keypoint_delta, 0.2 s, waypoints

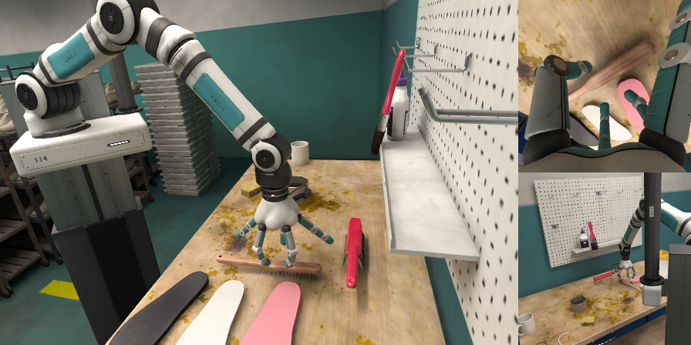R 3 478 631, 0 100 0, -24 0 -97, 71, tips 0 -44 146, 113 -37 129, 25 35 146, -25 35 147, -113 -37 129. Camera 550, -4 39 92, 99 10 0

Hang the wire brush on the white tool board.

R501503500499501495501501504t500500500i500500500m500500500r500501500l500500500
